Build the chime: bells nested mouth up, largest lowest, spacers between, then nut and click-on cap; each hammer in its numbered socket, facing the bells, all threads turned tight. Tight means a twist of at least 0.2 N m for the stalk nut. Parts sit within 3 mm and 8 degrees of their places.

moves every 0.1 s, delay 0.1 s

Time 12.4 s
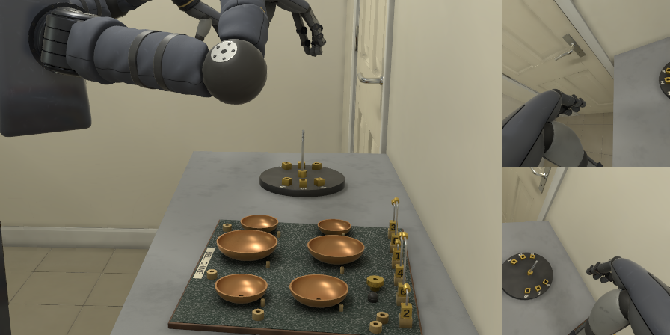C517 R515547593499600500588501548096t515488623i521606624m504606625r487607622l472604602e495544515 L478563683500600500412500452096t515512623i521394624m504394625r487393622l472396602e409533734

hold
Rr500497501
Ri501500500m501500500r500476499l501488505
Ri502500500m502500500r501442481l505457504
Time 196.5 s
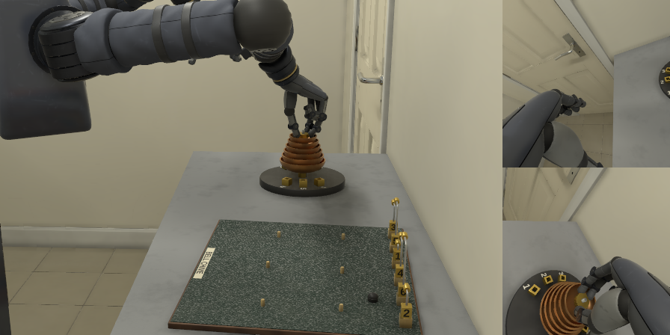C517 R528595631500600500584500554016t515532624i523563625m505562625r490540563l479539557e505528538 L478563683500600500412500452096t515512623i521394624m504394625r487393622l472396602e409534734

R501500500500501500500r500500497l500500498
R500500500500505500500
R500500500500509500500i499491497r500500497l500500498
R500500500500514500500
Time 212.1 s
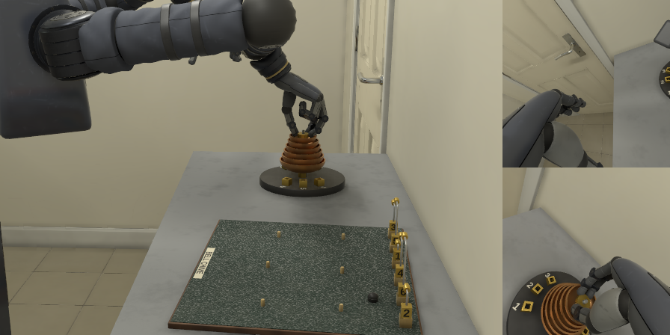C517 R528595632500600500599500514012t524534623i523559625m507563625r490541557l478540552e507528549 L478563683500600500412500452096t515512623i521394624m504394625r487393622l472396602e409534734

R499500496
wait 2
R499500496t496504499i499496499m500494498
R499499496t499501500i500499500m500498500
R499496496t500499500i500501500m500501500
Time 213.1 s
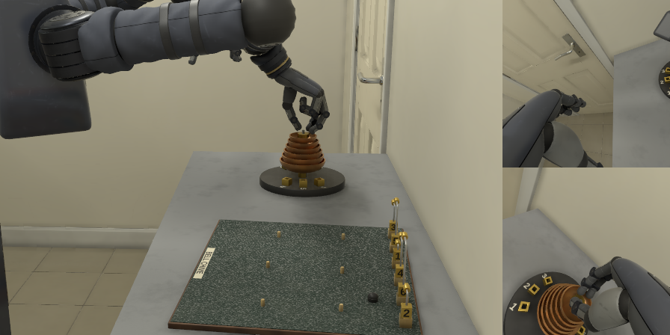C517 R528592631500600500599500513011t528538621i524561624m506565625r490541557l478540552e507527548 L478563682500600500412500453096t515512623i521394624m504394625r487393622l472396602e409534734

R500495502500499500500t492493502i500504501l500500503
R500498501500494500500t491492502i500504501r500500504l500499502
R500500500500487500500t493494502r500500504l501499505
R500501499500479500500t495496501
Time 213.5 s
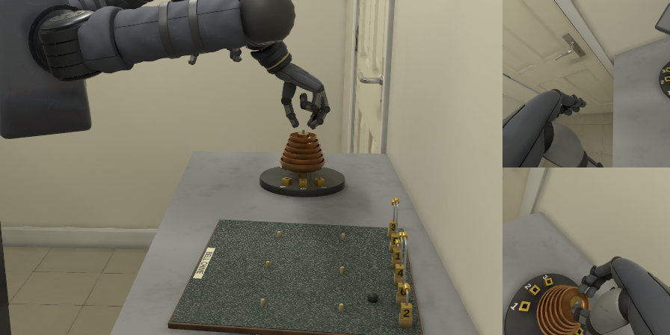C517 R528590631500600500598500519021t519530623i524565625m506566625r491540561l478539555e507527547 L478563683500600500412500453096t515512623i521394624m504394625r487393622l472396602e409534734

R500502499500474500500t497498501r500500502
R500501499500477500500r500500502l500500502
R500501500500483500500e496499486
R500501500500491500500r499500502
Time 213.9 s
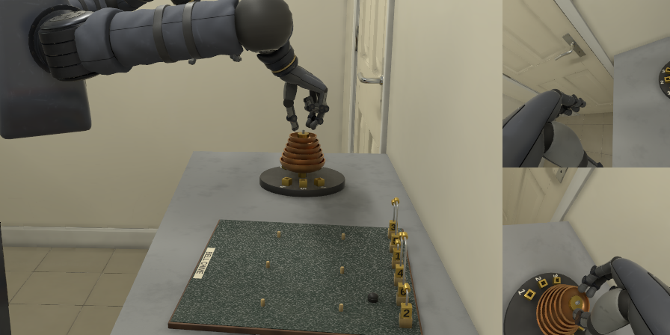C517 R528591631500600500587500550024t515527624i524566625m506566625r491540564l479539559e505529539 L478563683500600500412500453096t515512623i521394624m504394625r487393622l472396602e409534734

hold
Rr500500501
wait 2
R499503500
R499506500
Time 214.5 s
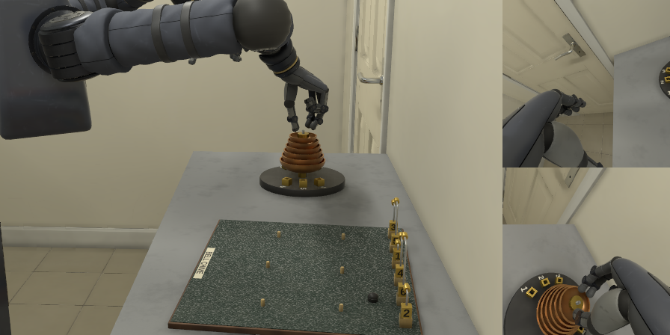C517 R528591631500600500584500554024t515527624i524566625m506566625r490540566l479539560e505528538 L478563683500600500412500452096t515512623i521394624m504394625r487393622l472396602e409534734

R500507500
R500507500
R500506500
R500505500
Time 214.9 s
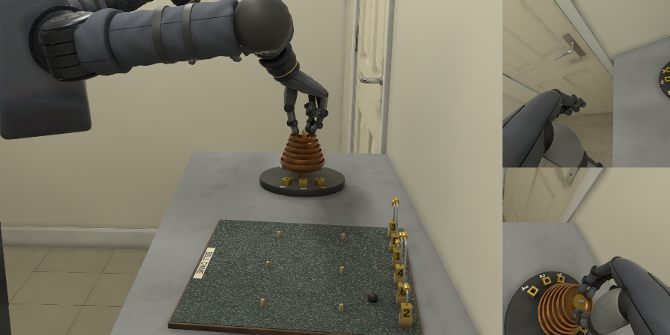C517 R528594631500600500584500554024t515527624i524566625m506566625r490540566l479539560e505529538 L478563683500600500412500452096t515512623i521394624m504394625r487393622l472396602e409534734

hold
Rm500501501
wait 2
Rt500505500i500496500m500496501
R500502500
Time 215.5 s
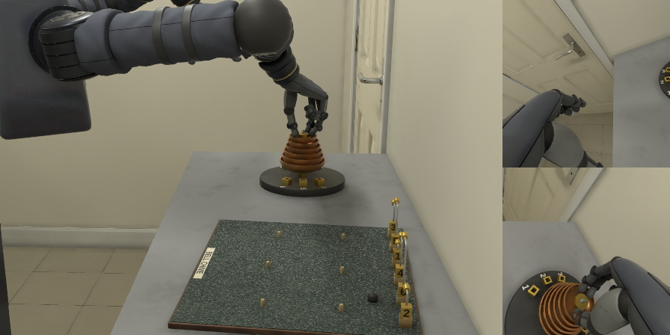C517 R528595631501600500584500554024t515527624i524566625m506566625r490540566l479539560e505530538 L478563683500600500412500452096t515512623i521394624m504394625r487393622l472396602e409534734

Rt500502500i500496500m500495500
Rt500506498i499498499m500497498
Rt501518494i499493498m500493496r500500498l500501498
Rt503529489i498488496m500488494r500500497l501500497
Rt503531487i498486495m499486494l501500497
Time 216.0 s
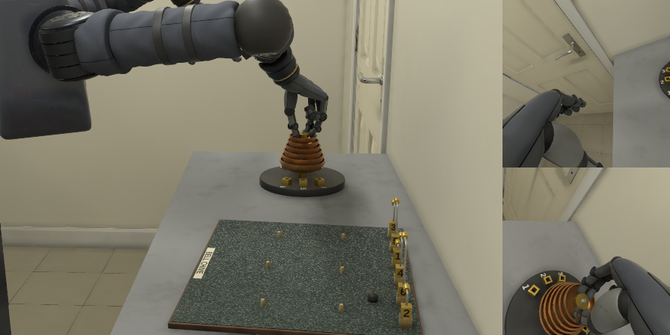C517 R528595631500600500584500554018t515530624i524563625m506562625r490540565l479539559e505530538 L478563683500600500412500452096t515512623i521394624m504394625r487393622l472396602e409534734

Rm499486494r500500497l501501497
Rr500500497l500500498
Rr500500497l500500498
Rr500500497l500500498
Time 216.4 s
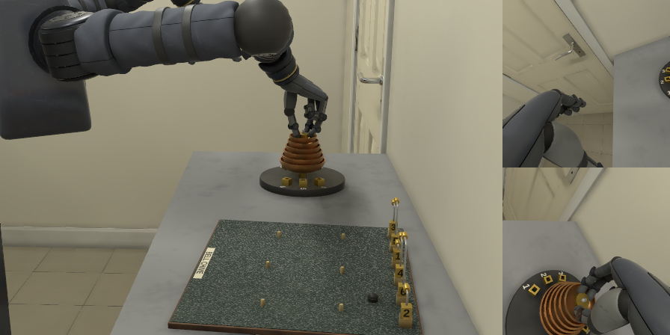C517 R528595631500600500584500554016t516532624i524563625m505562625r490540561l479540555e505530538 L478563683500600500412500452096t515512623i521394624m504394625r487393622l472396602e409534734

hold
Rr500501498l500501498
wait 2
Rt506529488r499501499
Rt507529488l500500499
Rt507528488
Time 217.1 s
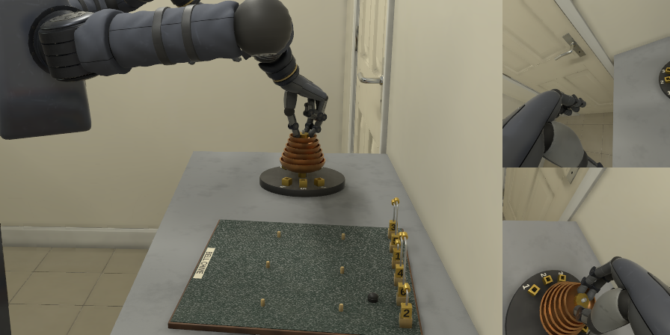C517 R528595631500600500584500554016t517532624i524563625m505561625r490542557l478541552e505530538 L478563683500600500412500452096t515512623i521394624m504394625r487393622l472396602e409534734

hold
Rm500488495
Ri497486495
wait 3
R500500501500503500500
R500500501500507500500
R500500501500510500500
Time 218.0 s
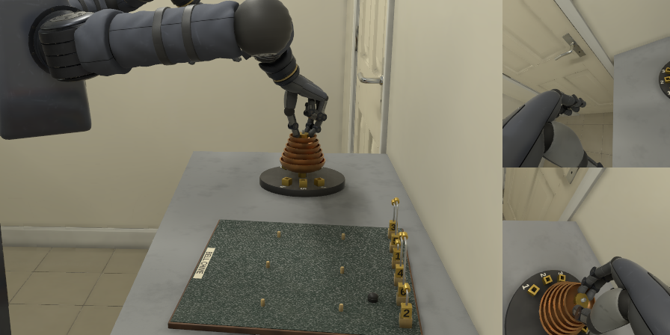C517 R528595631500600500585500553016t518531624i523563625m506561625r490542557l478541551e505530538 L478563683500600500412500452096t515512623i521394624m504394625r487393622l472396602e409534734

R500500501500513500500
R500500501500514500500
R500500500500515500500
R500500500500515500500
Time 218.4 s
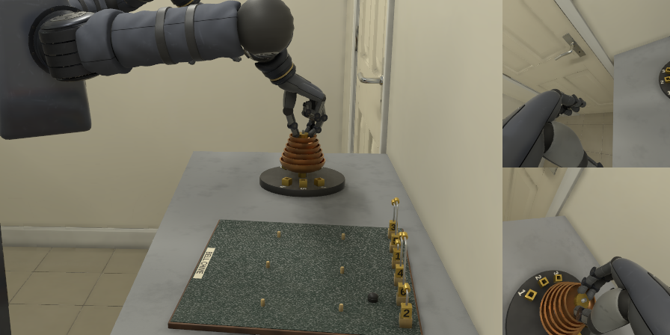C517 R528595631500600500592500538016t515532624i523562625m506562625r490542557l478541551e506530542 L478563683500600500412500452096t515512623i521394624m504394625r487393622l472396602e409534734

R501500500500515500500e502495514
R501500500500515500500
R501500499500515500500
R501500499500512500500
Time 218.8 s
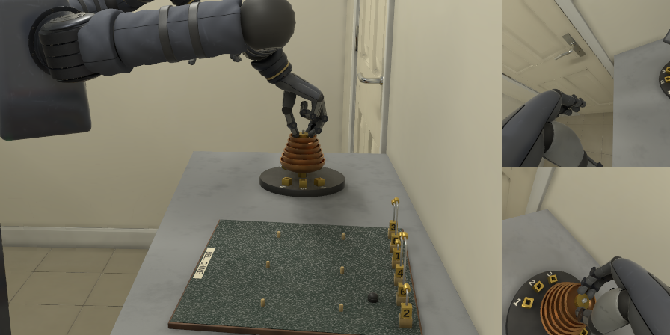C517 R528595631500600500598500518016t512532624i523562625m506563626r490542557l478541551e507529547 L478563683500600500412500452096t515512623i521394624m504394625r487393622l472396602e409535734

R501500499500509500500
hold
hold
Rt509522493i498490497m499489496
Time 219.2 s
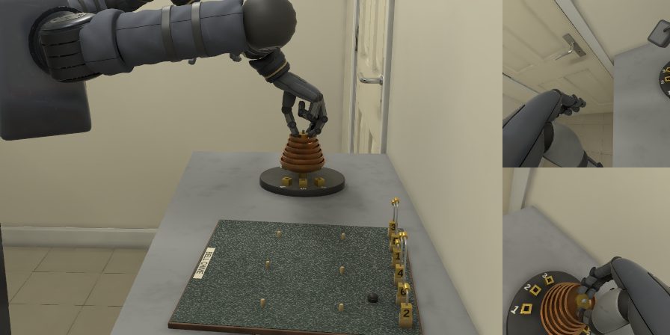C517 R528595632500600500600500506016t511532624i524561625m506563626r490542557l478541551e508529550 L478563683500600500412500452096t515512623i521394624m504394625r487393622l472396602e409535734

R501499499t503507498i499497499m500496499
R501498499t500499500i500501500m500501500
R500498499t501498500i500502500m500502500
R500495499500501500500t501498500i500503500m500503500
R500493499t501498500i500503500m500503500
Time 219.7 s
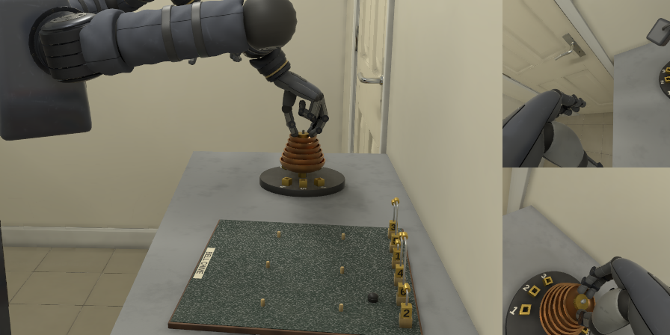C517 R528594631500600500600500505021t511529624i524564625m506565626r490542557l478541551e507529550 L478563683500600500412500453096t515512623i521394624m504394625r487393622l472396602e409535734

R500492500t501498500i500502500r500500501l500500501
R499492500t502499500r500498503l500499503
R499494500t503499500r500499506
Rr500500504l501499505
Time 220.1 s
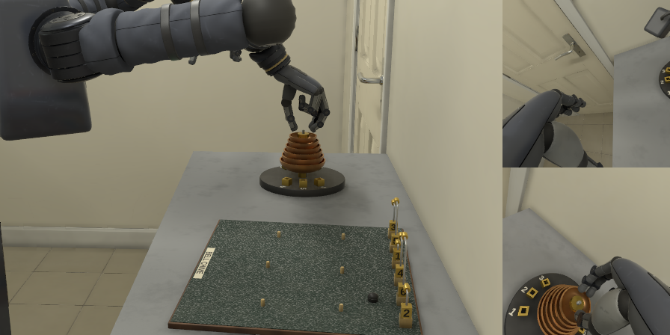C517 R528591631500600500600500505025t512527624i524566625m506567626r490540559l478540553e507528550 L478563683500600500412500453096t515512623i521394624m504394625r487393622l472396602e409535734

Ri500501500r500500503
Rt501500500r500500502l501500504
R500499499t501502500i500499500m500498499r500500504l500500503
R500490496500501500500t501504500m500497499r500500502
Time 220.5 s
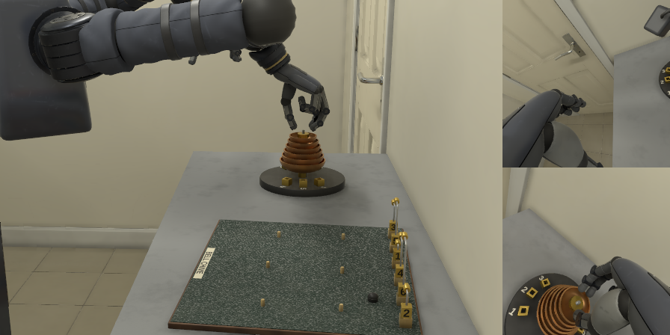C517 R528591631500600500600500505026t514526624i524567625m506567626r490540564l479539558e507528550 L478563683500600500412500452096t515512623i521394624m504394625r487393622l472396602e409535734

R501482489500503500500t500501501m500498500r500500502
R502485472500506500500t501503500i500499500m500497500r500499500
R504493455500510500500t500499500m500501500r500500501e491496463
R505498446500512500500m500501500
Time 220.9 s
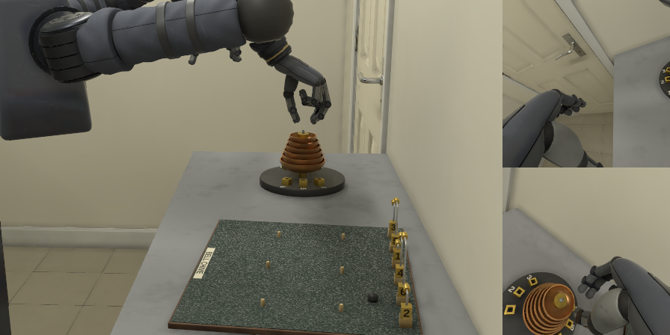C517 R529586623500600500600500498020t515530624i524565625m506564625r490540566l478539560e506526545 L478563683500600500412500452096t515512623i521394624m504394625r487393622l472396602e409535734

R505500444500512500500i500501500
R504501444500513501500
R504499445499513501500
R505499446499512500500e478506460
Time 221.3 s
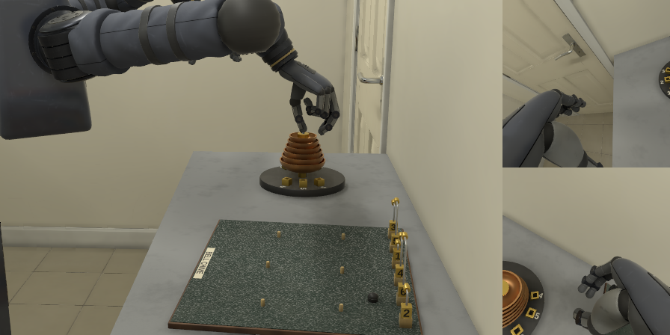C517 R531585599500600501598500480023t515528624i524566625m506565625r490540566l478539560e500528526 L478563683500600500412500453096t515512623i521394624m504394625r487393622l472396602e409534734

R505500445499512500500e475506460
R505501445500513500500
R504501445500513500500
R504503445499512500500
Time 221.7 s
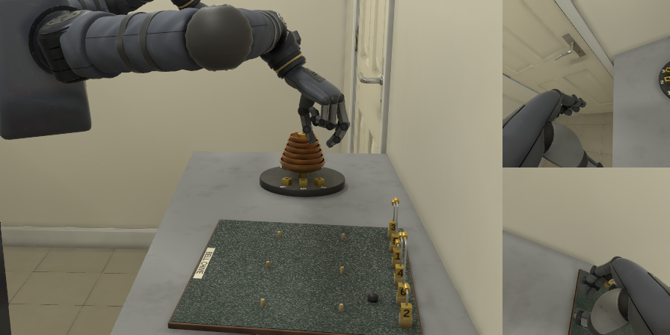C517 R534585576500600501593500462023t515528624i524566625m506565625r490540566l478539560e490531509 L478563683500600500412500453096t515512623i521394624m504394625r487393622l472396602e409534734

R505505445499512500500
R505508446500512500500
R505510446500512500500
R504512446499512500500
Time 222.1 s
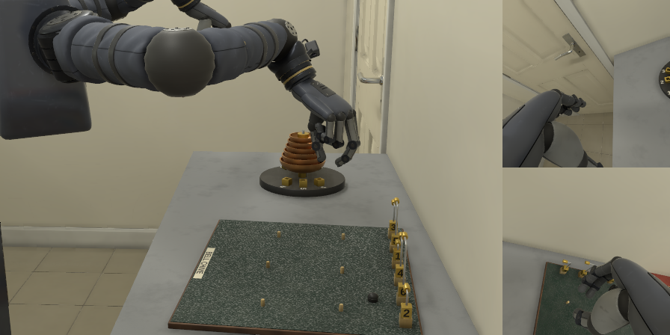C517 R536588552500600501584501446023t515528624i524566625m506565625r490540566l478539560e477538496 L478563683500600500412500452096t515512623i521394624m504394625r487393622l472396602e409534734

R504513447499512500500
R504515447500512500500
R505516447500512500500
R505516447499512500500e479510492
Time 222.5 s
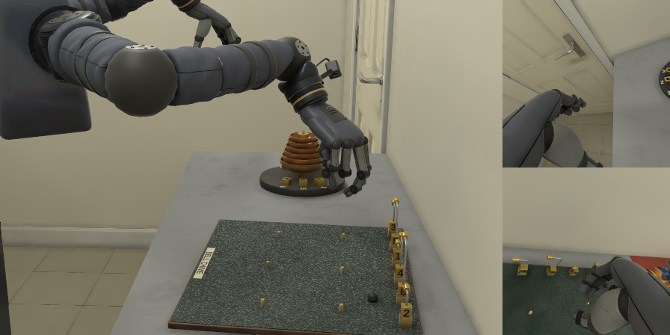C517 R538594530500600501574501432023t515528624i524566625m506565625r490540566l478539560e465543488 L478563683500600500412500452096t515512623i521394624m504394625r487393622l472396602e409534734

R504516448499512499500
R504516448500512499500
R504516448500512500500
R505515449500512500500
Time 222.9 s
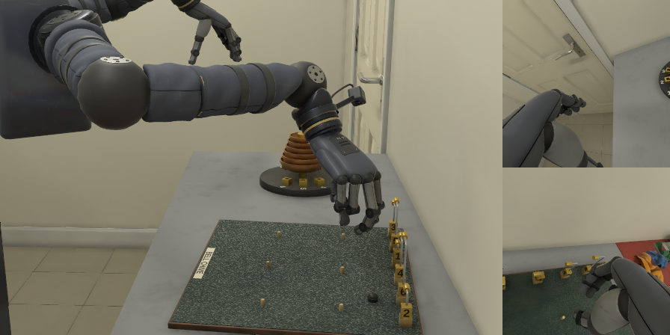C517 R540601507500600500560500420023t515528624i524566625m506565625r490540566l478539560e457546484 L478563683500600500412500453096t515512623i521394624m504394625r487393622l472396602e409534734

R504514452499511500500
R503512461499509500500
R502508472500506500500
R501504486500503499500
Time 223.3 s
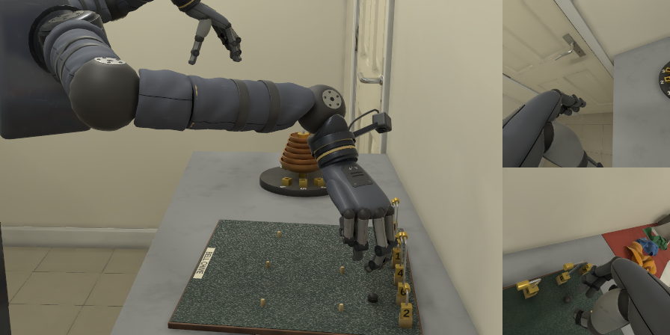C517 R542607488499600500548500412023t515528624i524566625m506565625r490540566l478539560e454546483 L478563683500600500412500452096t515512623i521394624m504394625r487393622l472396602e409534734

hold
hold
hold
hold
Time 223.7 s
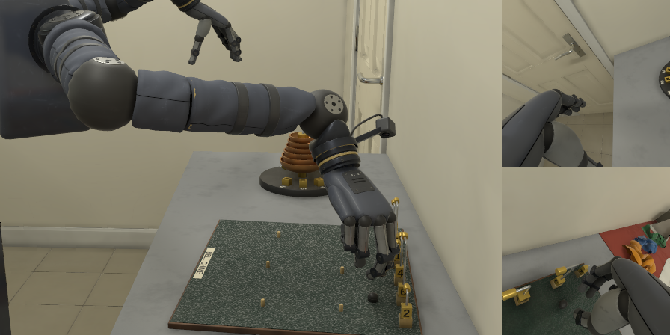C517 R542607486500600500547500412023t515528624i524566625m506565625r490540566l478539560e454546483 L478563683500600500412500452096t515512623i521394624m504394625r487393622l472396602e409534734

hold
R503507502
R505514503
R506520503
R505522503
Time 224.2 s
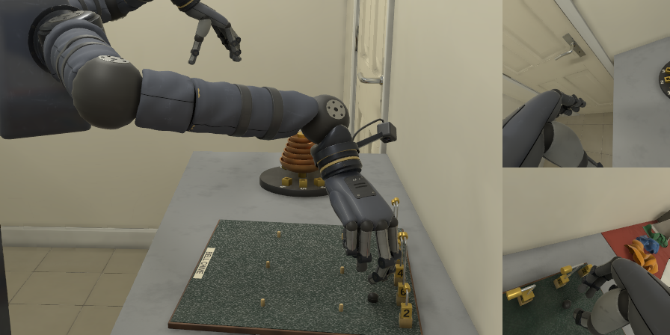C517 R544610487500600500547500412023t515528624i524566625m506565625r490540566l478539560e456546484 L478563683500600500412500452096t515512623i521394624m504394625r487393622l472396602e409534734

R503518502
R500513500
R499507500
hold
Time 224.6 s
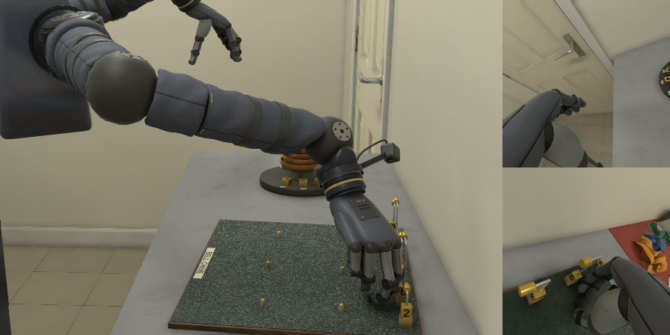C517 R545618488500600500547500412023t515528624i524566625m506565625r490540566l478539560e460545485 L478563683500600500412500452096t515512623i521394624m504394625r487393622l472396602e409534734

R500500500
hold
Rt500504500i500497500m500496500
Rt500505500i500496500m500495500
Rm500495500
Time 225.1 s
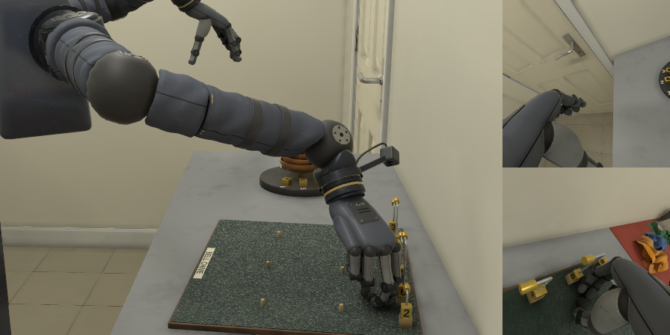C517 R545619488500600500547500412019t515530624i524564625m506563625r490540566l478539560e460545485 L478563683500600500412500452096t515512623i521394624m504394625r487393622l472396602e409534734

Rt500504500i500496500m500495500
Rt500504500i500496500m500495500
Rt500504500i500496500m500495500
Rt500499500i500496500m500500499
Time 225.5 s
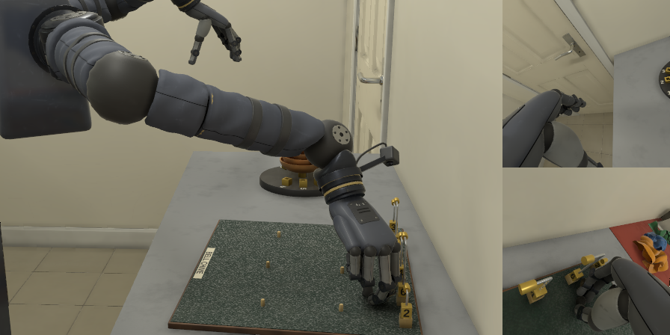C517 R545619488500600500547500412009t515534624i524559625m506558626r490540566l478539560e460545485 L478563683500600500412500452096t515512623i521394624m504394625r487393622l472396602e409534734

Rm500500499
Rt500506498i499499499m500497498r500500499l501500499
Rt501508498m500496499r500500497l501500497
Rt501507499i500501500
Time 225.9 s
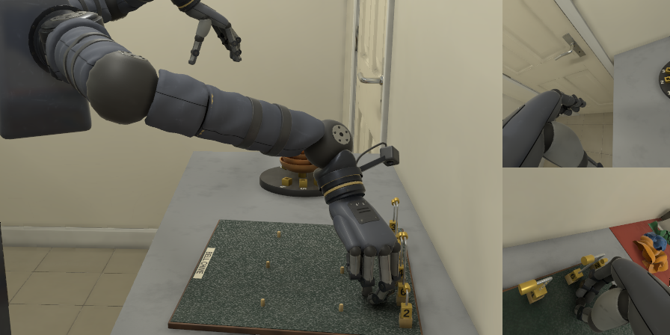C517 R545619488500600500547500412008t515534624i524558625m506557625r490540566l479539559e460545485 L478563683500600500412500452096t515512623i521394624m504394625r487393622l472396602e409534734

Rt501505499i500499500r500500497l500500497
Rt500505499r500500497l500501498
Ri499497499
Rm500496499r500501498l500501499
R500498501l500500499
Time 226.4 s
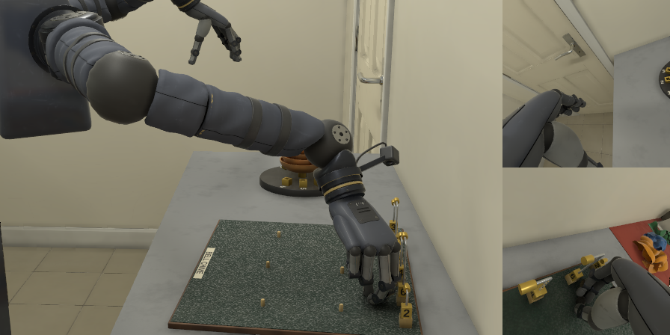C517 R545618488500600500547500412008t516535624i524559625m506557625r490540561l479540555e460545485 L478563683500600500412500452096t515512623i521394624m504394625r487393622l472396602e409534734

R500489503t500506498r500501498e496503499
R499479508500499500500l500500499e494505498
R497477524500495500500
R496479540500491500500m500496498
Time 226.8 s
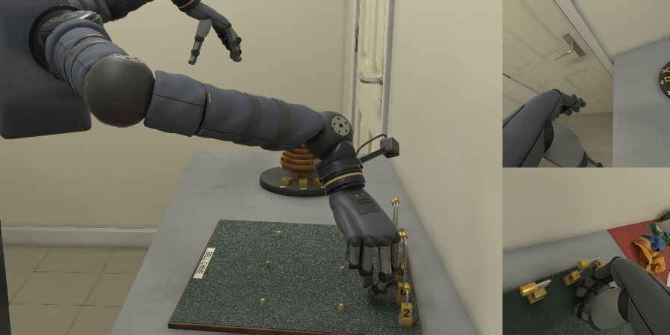C517 R545614489500600500547500412008t516535624i523558625m506556626r490541560l478540554e458546485 L478563683500600500412500452096t515512623i521394624m504394625r487393622l472396602e409534734

R495481550500490500500
R495481553500490501500t499506498l501500499
R495482553500489501500t499507498r500501499
R495482552500489500500l500501499
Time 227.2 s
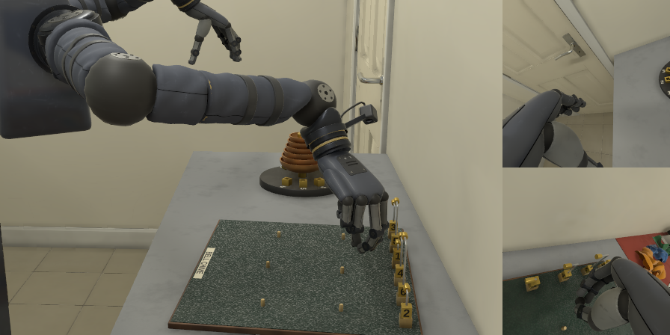C517 R542606508500600500559500419008t515535624i523558625m507556626r490541559l478540554e460545485 L478563683500600500412500452096t515512623i521394624m504394625r487393622l472396602e409534734

R494482552500490500500r500501499
R495481553500490500500t500507498
R495482553500489500500
R495483553501489501500
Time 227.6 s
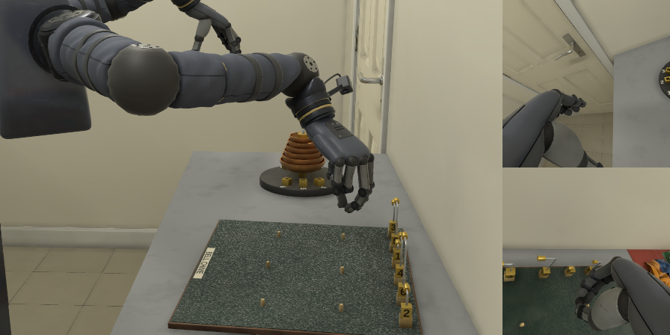C517 R540598531500600499571499429007t515535624i523558625m507556626r490543558l478541553e467542489 L478563683500600500412500452096t515512623i521394624m504394625r487393622l472396602e409534734

R494485553501489501500
R494486553500489500500e528486522
R495489554500489500500e529483524
R495491555500489500500m499495497r500500499
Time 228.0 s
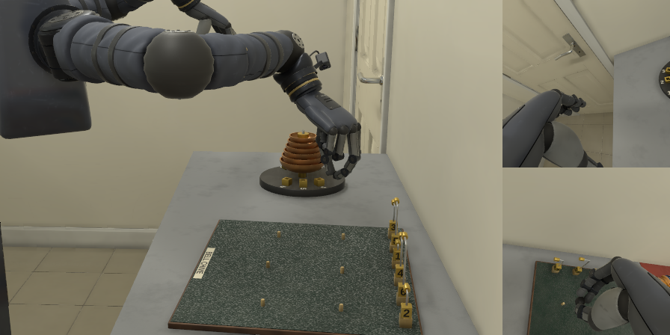C517 R537591553500600500581500442007t515535624i523558625m507556626r490543558l478541553e478538497 L478563683500600500412500452096t515512623i521394624m504394625r487393622l472396602e409534734

R494494555500489500500
R494496555501489500500
R494497555501489500500
R494498556500488500500e526487541
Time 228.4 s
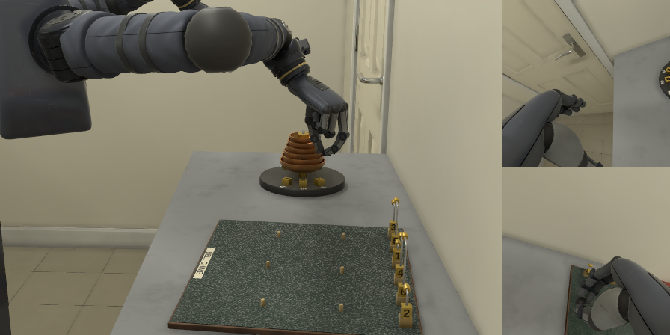C517 R535588577500600500590499456007t515535624i523558625m506555625r490542557l478541553e491531510 L478563683500600500412500452096t515512623i521394624m504394625r487393622l472396602e409534734

R495498556500488500500e523486541
R494498556501489501500e520489542
R494498555501489500500e518494544
R494499555500489500500e516496544
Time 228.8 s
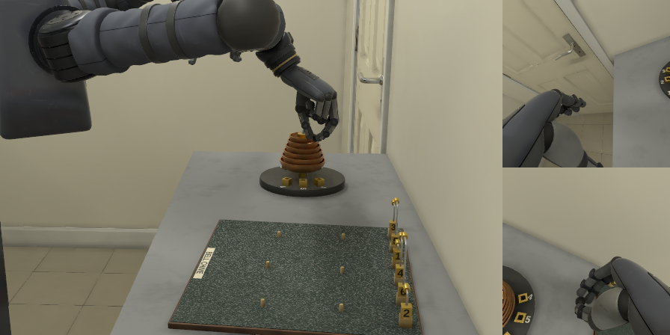C517 R532587601500600500596500471007t515535624i523558625m506555625r490542557l478541553e501526528 L478563683500600500412500452096t515512623i521394624m504394625r487393622l472396602e409534734

R495500554500490500500e513496545
R495502551501491500500e509496543
R495504540
R496505528
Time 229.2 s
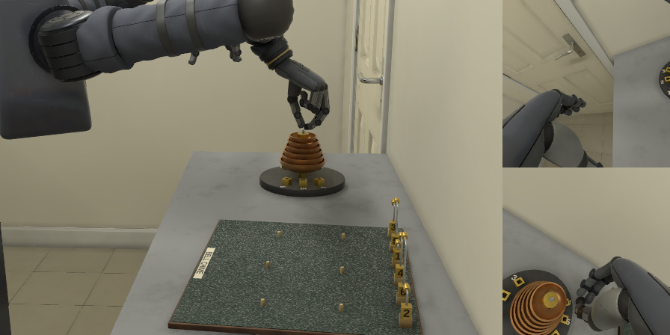C517 R529588624500600500599500486007t515535624i523558625m506555625r490542557l478541553e506524547 L478563683500600500412500452096t515512623i521394624m504394625r487393622l472396602e409534734

R498504514
hold
hold
hold
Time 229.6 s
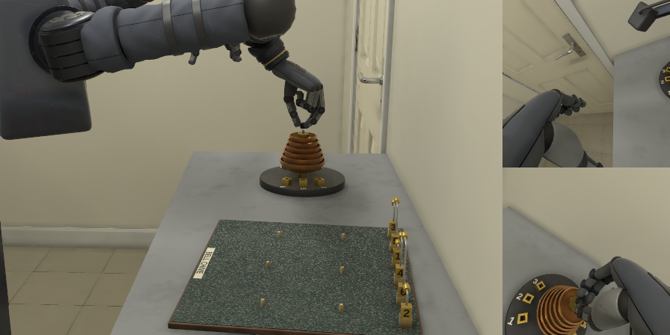C517 R528589631500600500599500487007t515535624i523558625m506555625r490542557l478541553e507525555 L478563683500600500412500452096t515512623i521394624m504394625r487393622l472396602e409534734

hold
Rt499507498m500497499
R500501500
R500503499
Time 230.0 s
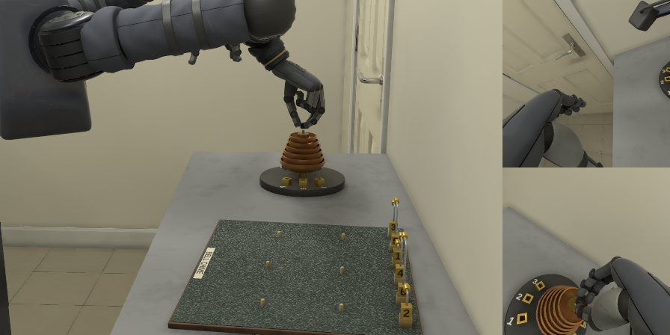C517 R528589631500600500599500487007t515535624i523558625m506556625r490542557l478541553e507525555 L478563683500600500412500452096t515512623i521394624m504394625r487393622l472396602e409534734

R499504499
R499505499
R500504500
hold
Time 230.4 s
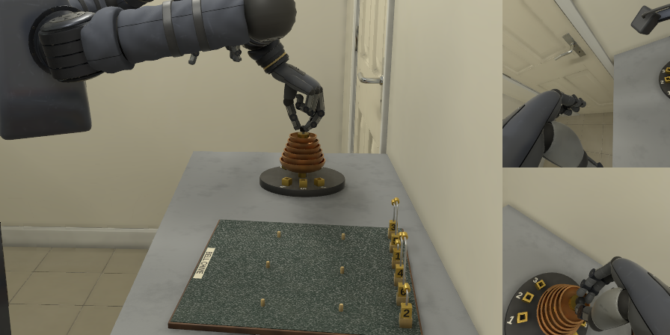C517 R528591631500600500599500487007t515535624i523558625m506556625r490542557l478541553e507526555 L478563683500600500412500452096t515512623i521394624m504394625r487393622l472396602e409534734

hold
hold
Rt500503499i500499499m500498499
Rt501500500i500499500m500500501
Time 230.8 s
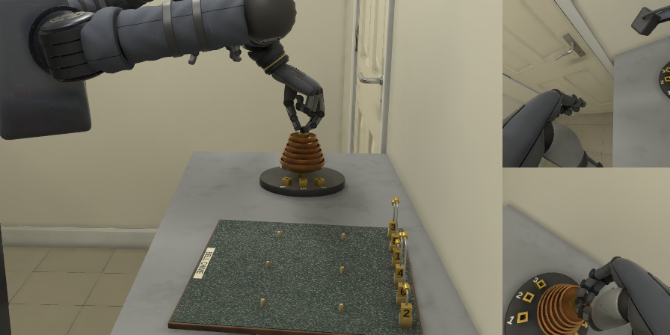C517 R528591631500600500599500487007t514536624i523558625m506556625r490542557l478541553e508526555 L478563683500600500412500452096t515512623i521394624m504394625r487393622l472396602e409534734

Rt500499500i500502500m500502500
Rt500497500i500503500m500503500
Rt500496500i500504500m500504500
Rt500494500i500505500m500508500r500500502l500500501
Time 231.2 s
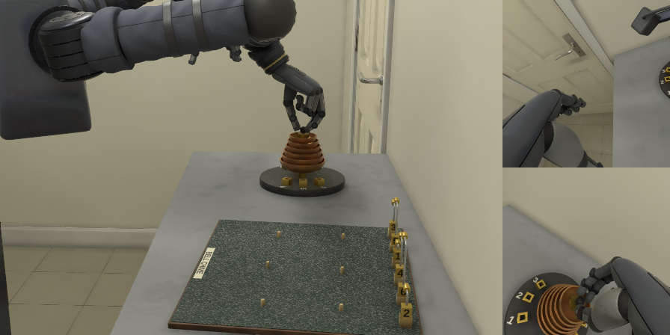C517 R528591631500600500599500487012t515533624i524561625m506558625r490542557l478541553e508526555 L478563683500600500412500452096t515512623i521394624m504394625r487393622l472396602e409534734

Rt500496500r500500503
Rr500500504l501497503
Rr500498505l501498504
Rl500500503
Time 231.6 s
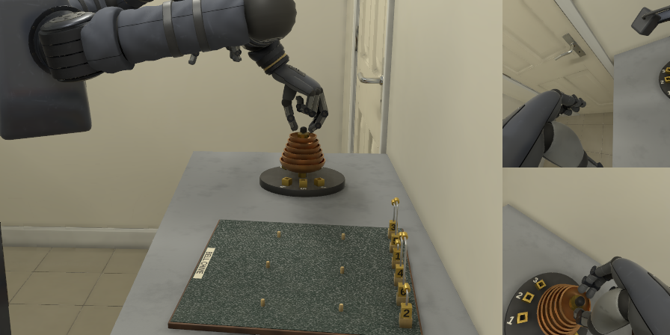C517 R528591631500600500599500487022t514529624i524565625m506565625r490542561l479539555e508526555 L478563683500600500412500452096t515512623i521394624m504394625r487393622l472396602e409534734

Rr500498503l500500503
Rr500500502
R500496500
R500489500r500500501l500500501
R501485500500499501500
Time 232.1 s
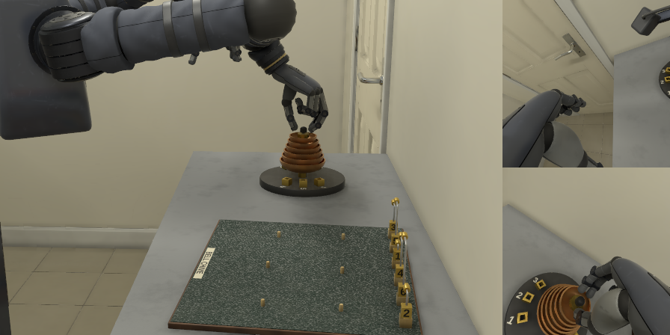C517 R528591631500600500599500487022t514528624i524565625m506565625r490540565l479539559e507526555 L478563683500600500412500452096t515512623i521394624m504394625r487393622l472396602e409534734

R503488500500499503500
R505494500500500505500
R506499500501501506500
R506502499501500507500
